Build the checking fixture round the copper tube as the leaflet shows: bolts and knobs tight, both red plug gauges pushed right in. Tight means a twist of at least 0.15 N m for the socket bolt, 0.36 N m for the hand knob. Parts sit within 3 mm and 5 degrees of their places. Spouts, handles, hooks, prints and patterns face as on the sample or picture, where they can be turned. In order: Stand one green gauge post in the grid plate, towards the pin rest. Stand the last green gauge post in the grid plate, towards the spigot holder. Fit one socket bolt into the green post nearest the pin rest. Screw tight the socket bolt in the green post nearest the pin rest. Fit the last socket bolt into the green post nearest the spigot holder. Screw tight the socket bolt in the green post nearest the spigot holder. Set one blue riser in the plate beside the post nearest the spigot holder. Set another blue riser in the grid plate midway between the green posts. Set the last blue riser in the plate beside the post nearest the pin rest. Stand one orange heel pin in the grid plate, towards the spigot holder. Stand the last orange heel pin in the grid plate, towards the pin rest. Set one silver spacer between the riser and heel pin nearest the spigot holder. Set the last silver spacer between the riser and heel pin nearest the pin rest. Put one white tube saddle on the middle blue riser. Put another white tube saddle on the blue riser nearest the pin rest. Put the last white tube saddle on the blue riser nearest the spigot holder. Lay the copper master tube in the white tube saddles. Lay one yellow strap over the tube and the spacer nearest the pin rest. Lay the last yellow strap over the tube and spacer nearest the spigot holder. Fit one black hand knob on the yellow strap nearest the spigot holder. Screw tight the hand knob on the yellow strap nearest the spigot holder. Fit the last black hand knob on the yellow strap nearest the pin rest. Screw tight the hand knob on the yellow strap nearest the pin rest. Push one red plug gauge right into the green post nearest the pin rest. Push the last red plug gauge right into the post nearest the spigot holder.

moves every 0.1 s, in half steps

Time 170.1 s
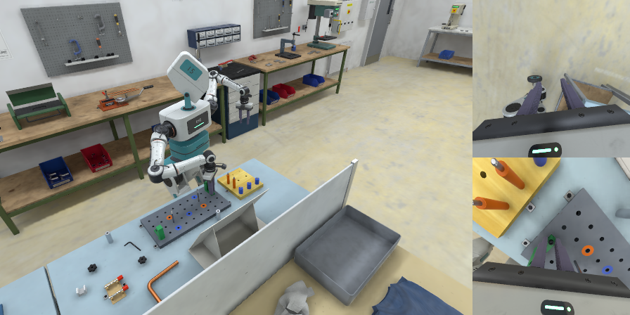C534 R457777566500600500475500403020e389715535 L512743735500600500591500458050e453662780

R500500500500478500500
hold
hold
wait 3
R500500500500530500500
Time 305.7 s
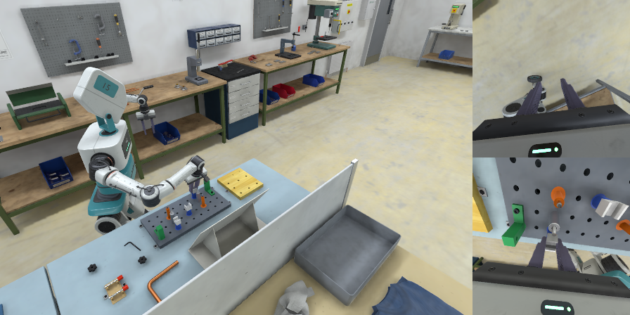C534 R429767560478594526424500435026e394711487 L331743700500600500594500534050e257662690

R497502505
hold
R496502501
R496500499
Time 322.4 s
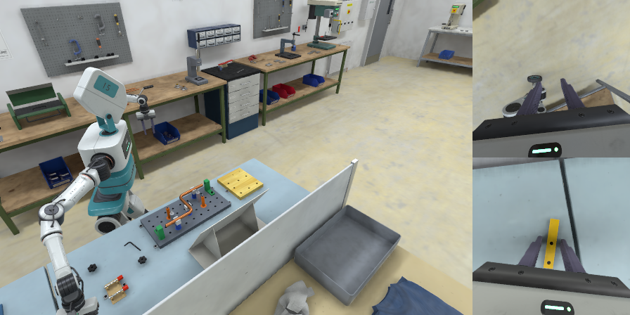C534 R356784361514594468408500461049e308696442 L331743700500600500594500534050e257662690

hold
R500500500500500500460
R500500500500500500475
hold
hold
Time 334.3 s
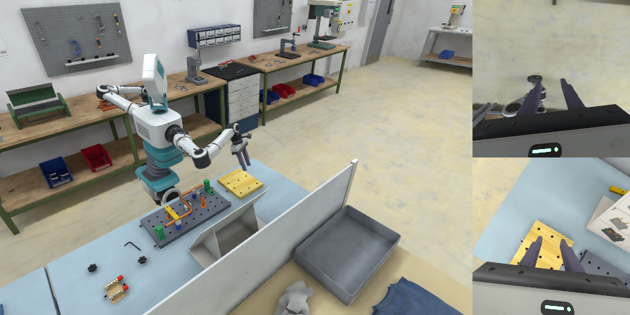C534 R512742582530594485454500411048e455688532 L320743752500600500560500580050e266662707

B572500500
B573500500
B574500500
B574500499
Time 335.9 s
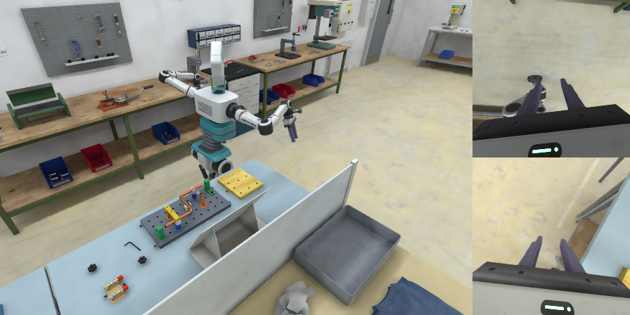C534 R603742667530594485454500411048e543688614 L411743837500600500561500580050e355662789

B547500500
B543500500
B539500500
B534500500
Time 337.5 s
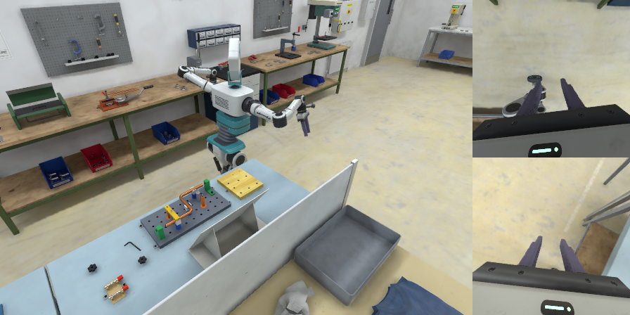C534 R628742685530594483449500414048e565688635 L446743865500600500565500576050e387662820

B521499464
B524499458
B527499452
B530499447
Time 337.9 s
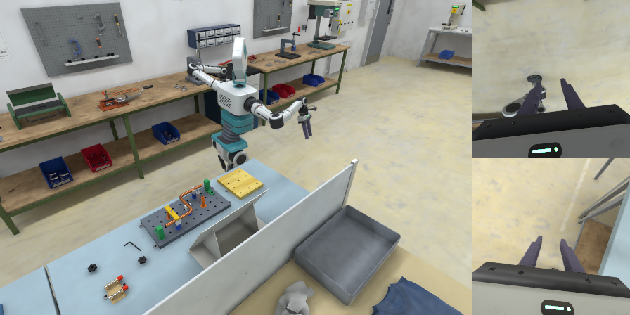C534 R628742672527594479439500421048e559688631 L470743874500600500574500567050e406662838

B533499443
B536498438
R499500498 L502500499 B538497434
B540497430
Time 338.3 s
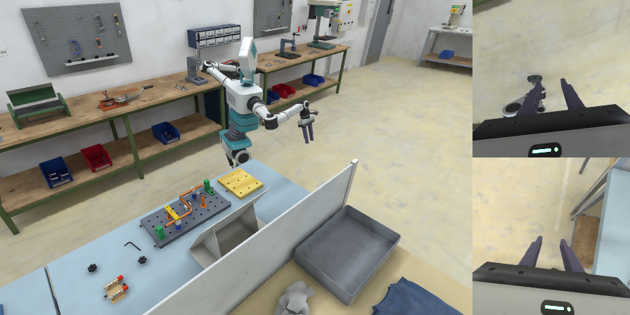C534 R625742655523594475425500434048e550688628 L508743883500600500585500552050e438662859

B541497426
B543497423
B544497422
L502500499 B546497420
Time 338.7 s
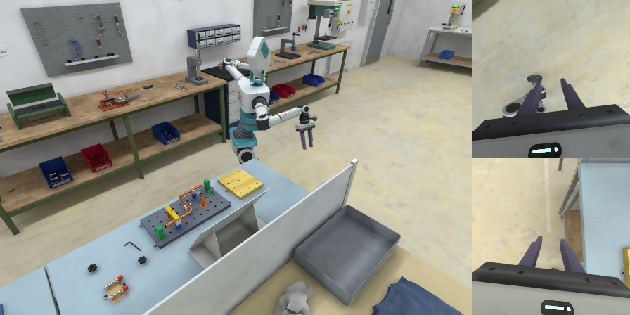C534 R617742634516594470412500453048e537688625 L556743884500600500595500531050e483662877

B547497418
B547496417
B547496416
R498502499 B547496416
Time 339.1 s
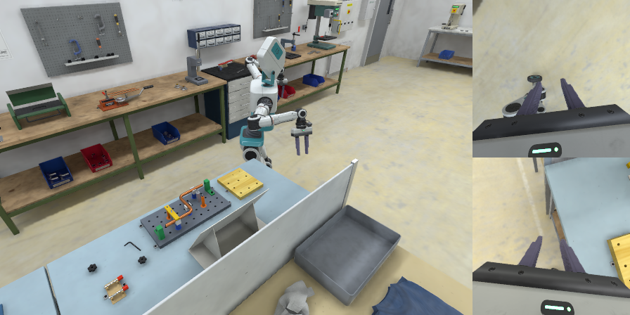C534 R603742615508594467403500477048e523688626 L607743871500600500600500506050e535662883

B547496417
B546497418
B545497420
R500500500 B545497422
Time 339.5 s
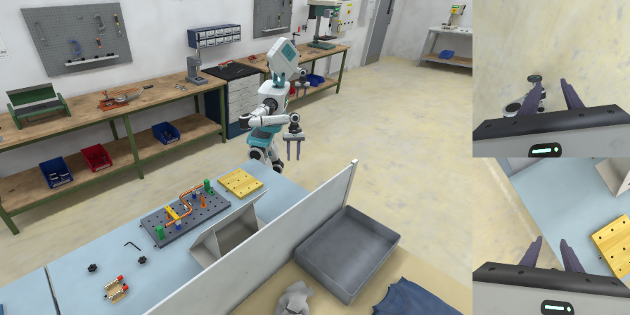C534 R586742601501594466400500499048e510688631 L648743850500600500599500484050e586662877

B543497424
B541497426
B540497430
B538498434
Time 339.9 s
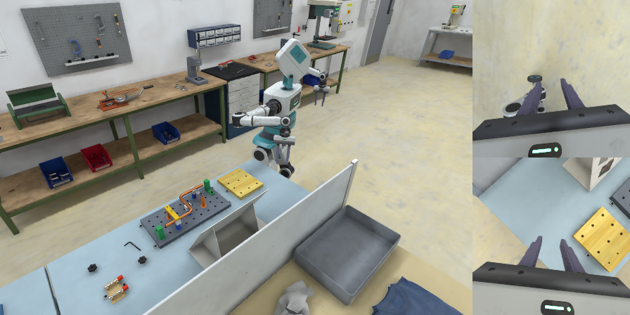C534 R567742592493594467402500522048e500688638 L684743819500600500592500461050e629662860

B535498438
R500500500 B532498443
B530498448
B527499453
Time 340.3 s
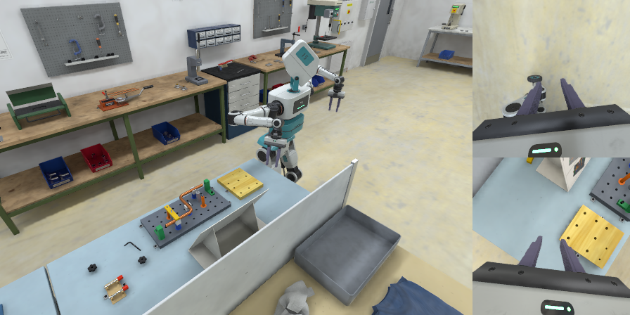C534 R548742586486594469409500541048e493688644 L709743786500600500582500443050e660662840

R502500499 L501500502 B524499458
B520500463
B517500469
B513500476
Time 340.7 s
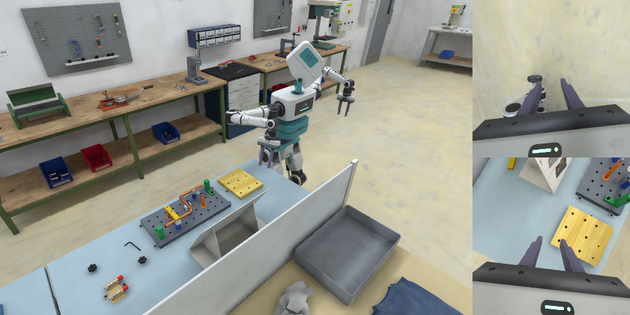C534 R538742585483594471414500552048e489688649 L721743765500600500575500434050e677662825

L499500502 B510499483
R502500499 B507500489
B503500495
B505500499
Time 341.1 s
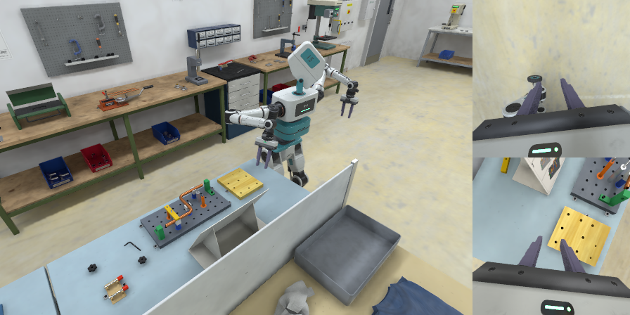C534 R535743585482594471416500555048e488688650 L724743758500600500573500431050e682662819

B513500500
B525500500
B537500500
B546500500
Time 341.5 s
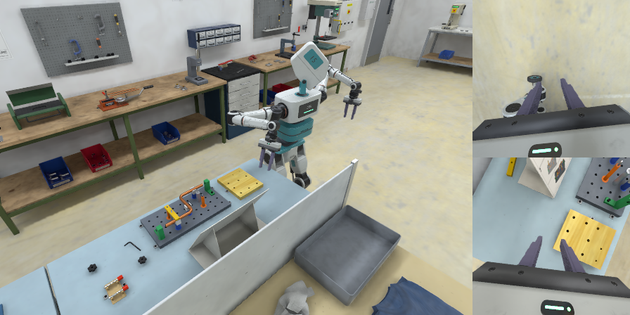C534 R539742579482594471416501555048e494688643 L728743753500600500573500431050e688662812

B554500500
R500500500 B559500500
B563500500
B565500500
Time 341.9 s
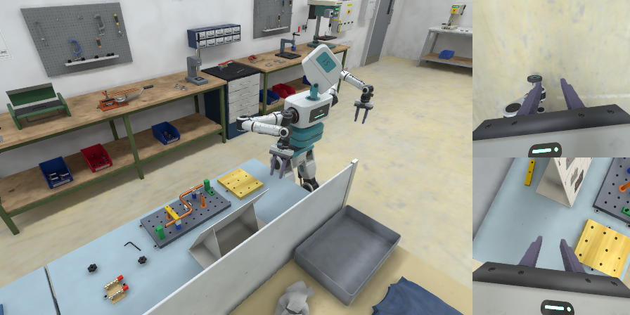C534 R556742557482594471416500555048e509688622 L745743730500600500573500431050e703662791

B565500500
B562500501
B558500501
B552500500
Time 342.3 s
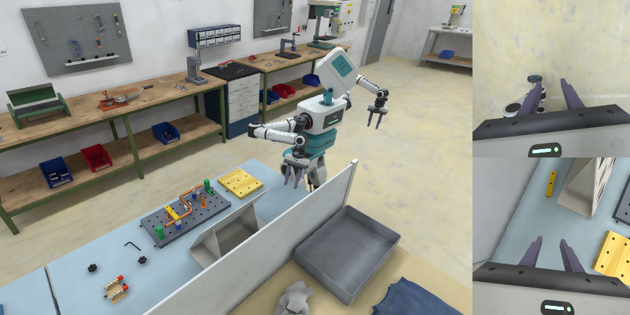C534 R573742534482594471416500555048e526688600 L761743708500600500573500432050e720662769

B543500500
B534500500
B523500500
B512500500
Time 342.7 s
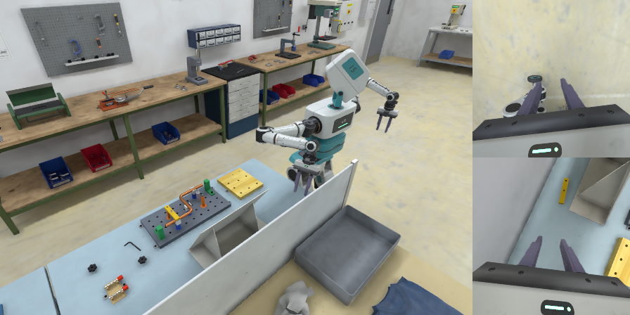C534 R582742522481594472416500555048e536688587 L771743695500600500573500432050e729662756

hold
hold
hold
hold
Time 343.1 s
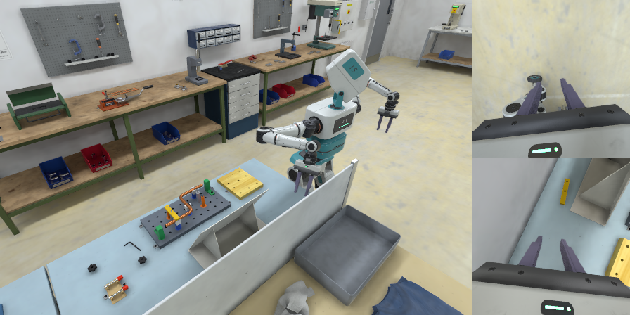C534 R582742521482594471416500555048e536688587 L771743695500600500573500432050e729662756

hold
R485514484
R467528466500502500500
R447546447500504500500
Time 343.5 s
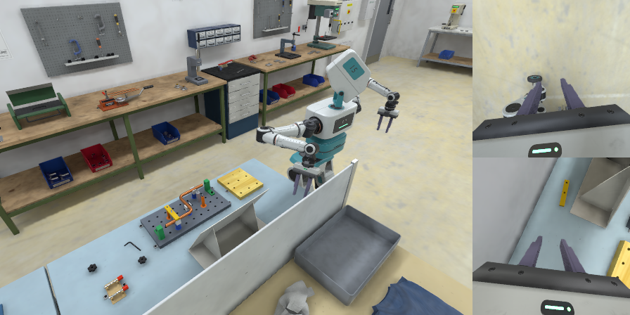C534 R579745518481594472417500555048e536687587 L771743695500600500573500432050e729662756

R434558431500504500500
R426564425500504500500
R426564424498504501500
R425564422498504501500
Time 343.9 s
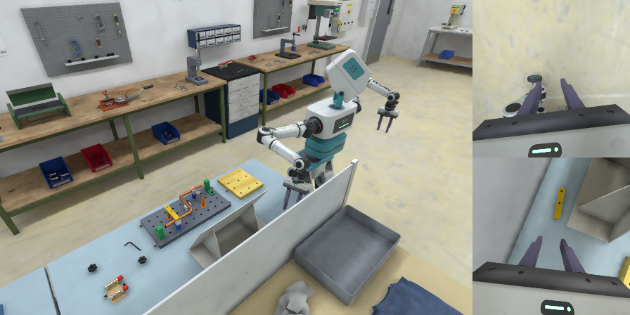C534 R564759502480594473419500558048e537688584 L771743695500600500573500432050e729662756

R425564422498504501500
R429564427
R435558433498502501500
R452540449
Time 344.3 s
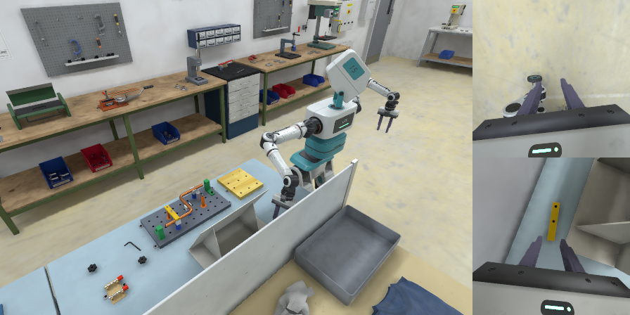C534 R548773486480594474420500560048e542692575 L771743695500600500573500432050e729662756

R472524468498502501500
R489512484
hold
hold
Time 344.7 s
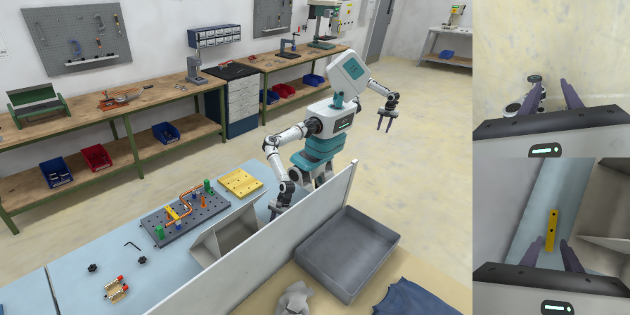C534 R544776482480594473421500561048e545694571 L771743695500600500573500432050e729662756

hold
hold
R498520492
R494538487498500501500
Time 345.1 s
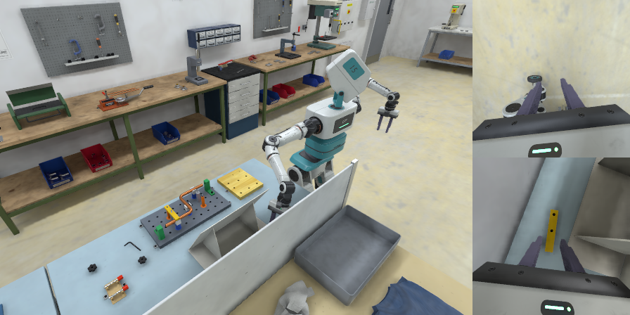C534 R544777481479594473421500561048e545695571 L771743695500600500573500432050e729662756

R494542487
R493532490500500500460
R496518495500500500460
R499506498500500500460
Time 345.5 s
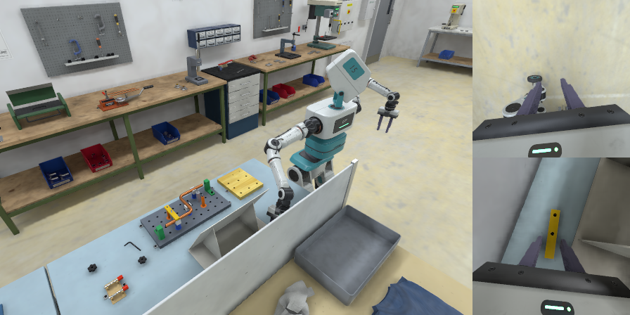C534 R543784479479594473421500561048e547697568 L771743695500600500573500432050e729662756

hold
R500498500500500500460
R500498500500500500477
hold
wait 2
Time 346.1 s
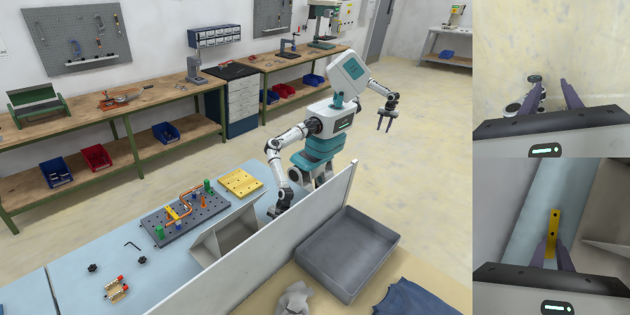C534 R543785479479594473421500561024e547697568 L771743695500600500573500432050e729662756

hold
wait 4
R505478511
R511456524498498501500
R519442551498496501500
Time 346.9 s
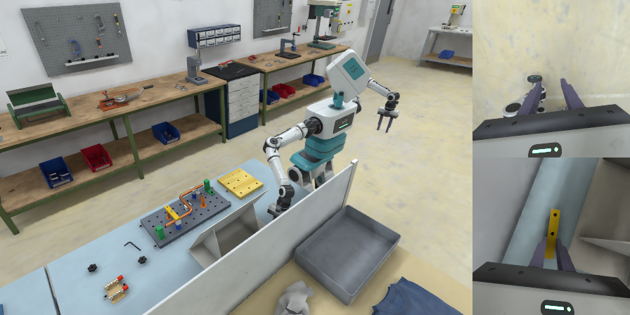C534 R544780481479594472420500560024e545695571 L771743695500600500573500432050e729662756

R530438575500494500500e456466565
R536436588502492499500
R539438591502492499500
R537438593502492499500
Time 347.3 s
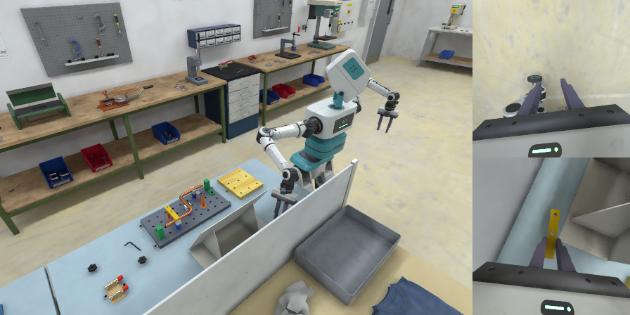C534 R550768497480594471417500556024e536687587 L771743695500600500573500432050e730662756

R539438593502492499500
R539438593502492499500
R539440591500492500500
R536444588500492500500e489486570
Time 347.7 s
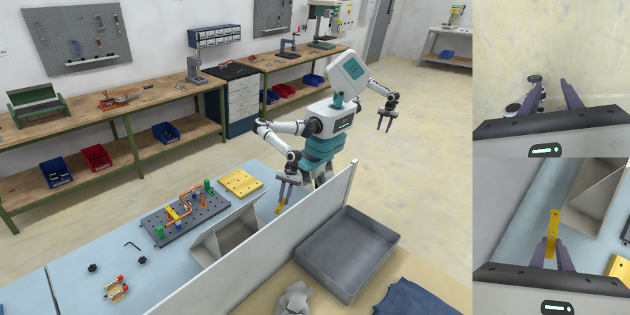C534 R559755517482594470414500551024e532680603 L771743695500600500573500432050e730662756

R531448579502494499500e492496559
R522462556502496499500e497498538
R516478533e498496523
R508490514502498499500
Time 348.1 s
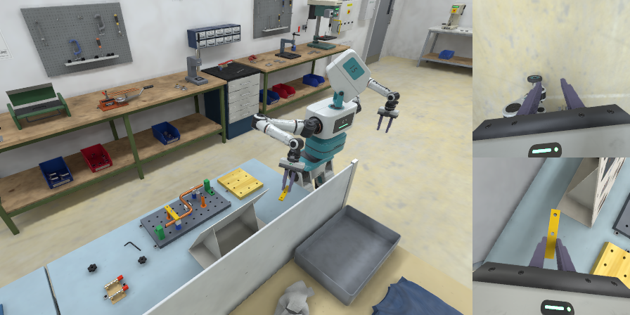C534 R565745532483594469412500548024e531679613 L771743695500600500573500432050e729662756

hold
R500498500
hold
B499500500
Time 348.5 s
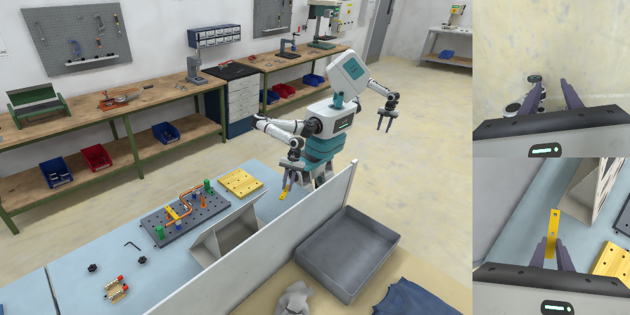C534 R565745533484594470412500547024e531679613 L771743695500600500573500432050e729662756

B494500501
B484500502
B472500503
B462500503
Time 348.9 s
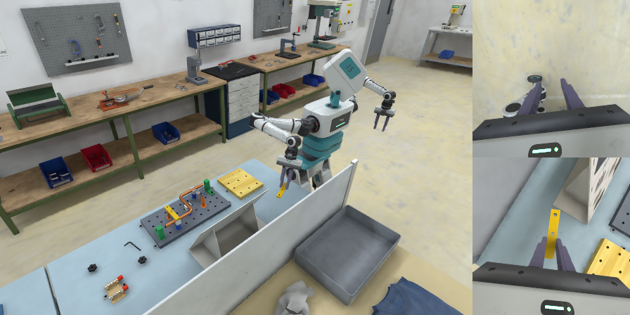C534 R561745539484594470412499547024e527679617 L766743702500600500573500432050e725662761

B453500504
B445500506
B440499507
B437499507
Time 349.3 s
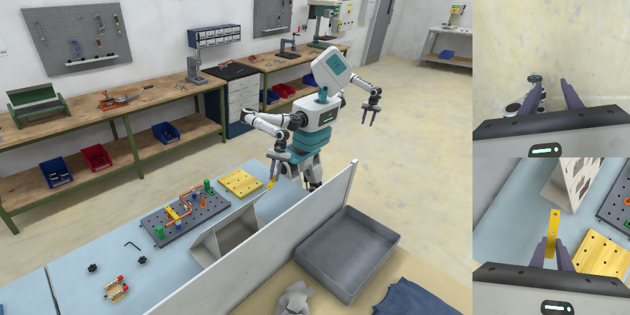C534 R550745554484594470411499545024e514679634 L753743721500600500574500433050e709662781

B435500506
R500498500498500501500 B435500506
B438500506
B443499506
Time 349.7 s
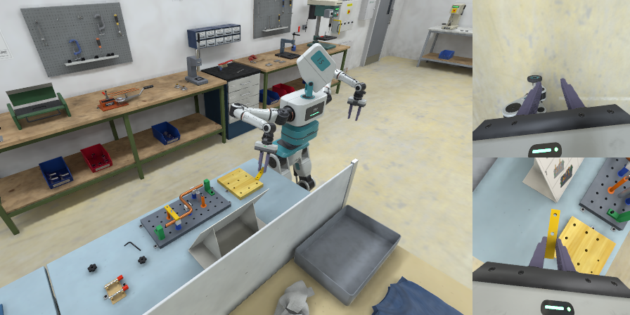C534 R533745578485594469410500543024e497679654 L732743749500600500576500435050e690662805

B449499506
B457500505
B466500503
B476500502
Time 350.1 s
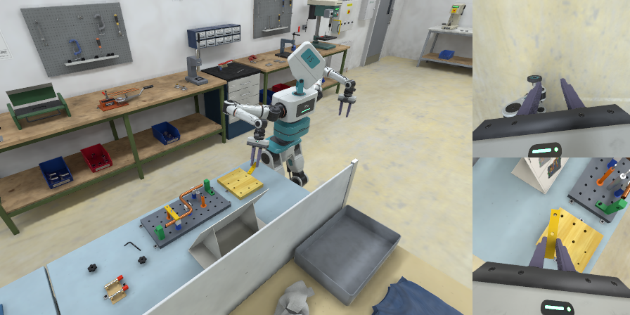C534 R524745590485594468409500542024e485679668 L721743763500600500577500436050e676662821

B488500501
B496500502
B497500506
B494500513
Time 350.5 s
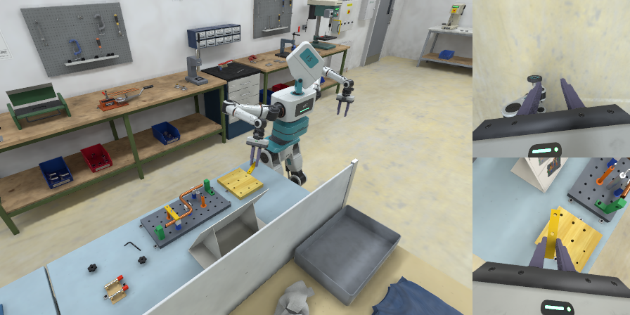C534 R524745591485594469409500541024e483679669 L718743767500600500578500437050e672662825

B489500519
B484500526
L499500502 B481500532
R501498502 B478499538
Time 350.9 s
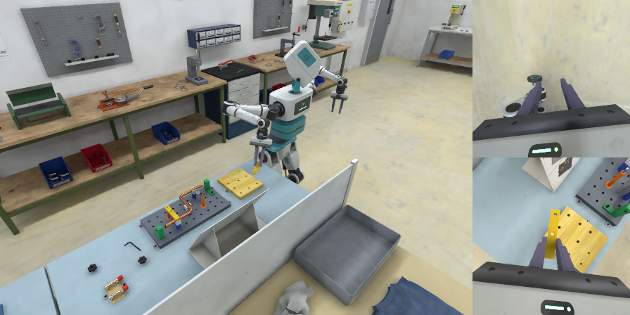C534 R531745591488594467406500533024e484679665 L709743783500600500583500444050e661662835

R502498499 B474499544
B471499550
L499500502 B468498555
B466498559
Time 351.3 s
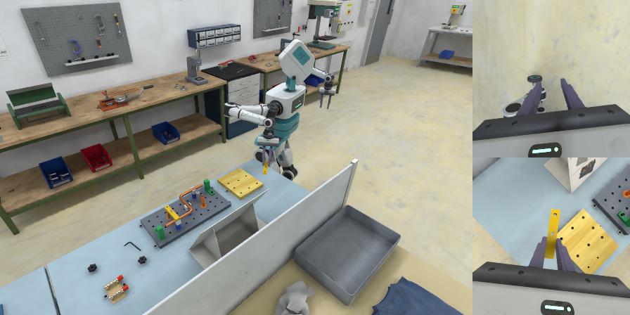C534 R544745591493594466402499518024e486679658 L690743810500600500591500458050e635662852

R500500500 B463498564
B461498568
B459497572
R500498500 B457497575
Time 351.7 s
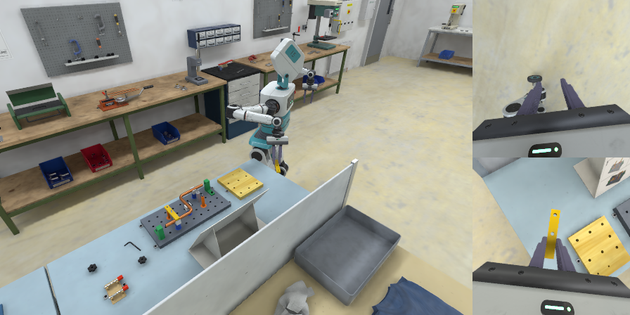C534 R560745595500594465400499499024e491679648 L662743836500600500597500475050e596662869

B455497578
L499500502 B454496580
B453496581
B453496582
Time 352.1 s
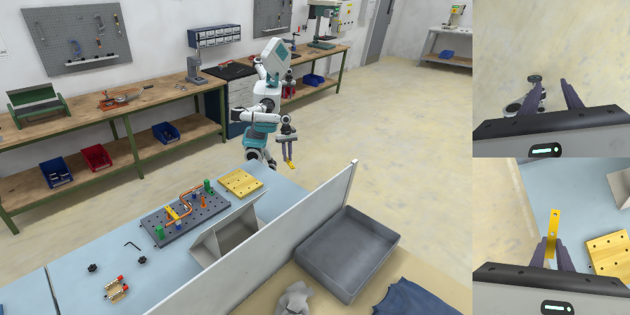C534 R580745605509594467404499472024e498679638 L613743865500600500600500502050e546662878

B453496583
B452496584
B452497583
B453497582
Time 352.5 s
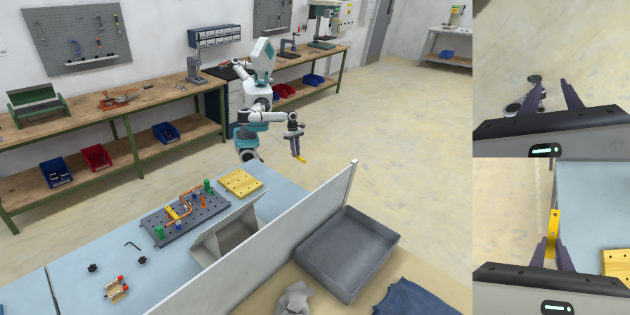C534 R597745619518594470414500448024e509679631 L562743879500600500596500528050e494662875

B454497581
B455496579
B456497576
B458497573
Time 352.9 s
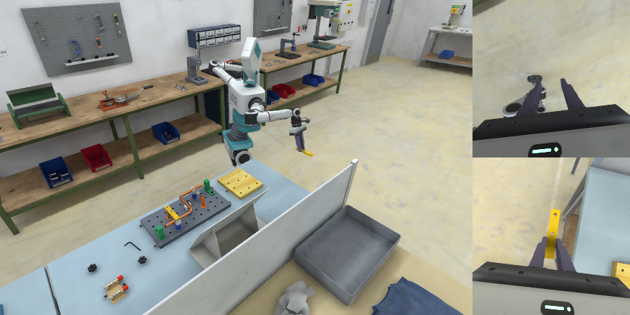C534 R608745636524594475429500429024e520679626 L512743880501600500587500550050e447662859

B460497570
L502500499 B462498566
B465498561
B467498557
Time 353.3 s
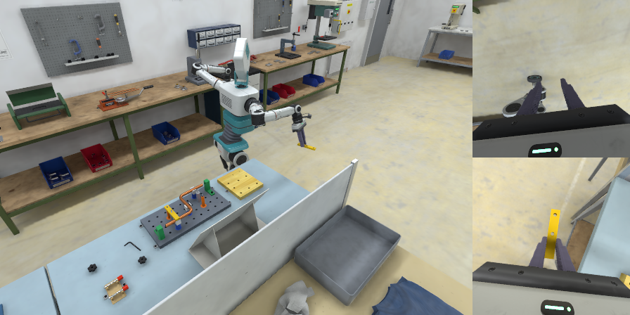C534 R614745649528594480443500418024e530679624 L477743873501600500577500564050e411662838

R500498500 B470499552
B473499547
L501500502 B477499541
R500500500 B480499535
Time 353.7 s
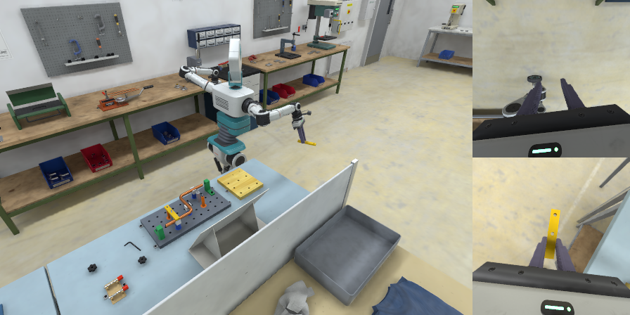C534 R617745661531594484455500410024e538679624 L448743862501600500566500575050e388662818

B484500528
R499498498 B487500522
B491500516
R499498498 L502500501 B495500509
